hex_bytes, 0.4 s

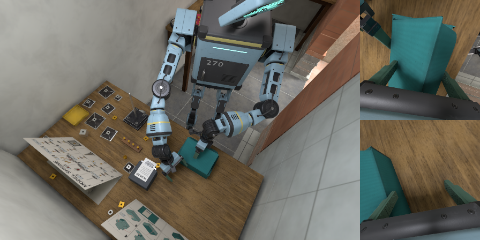R 49 1058 273, 46 85 -28, -70 15 -70, 109. L 171 1006 387, -13 98 -17, 52 21 83, 100. Base. Camera 1116, 5 86 50, 100 -6 0

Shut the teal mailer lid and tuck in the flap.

8008008008008008000008036FA8587DB8047EE499800800800
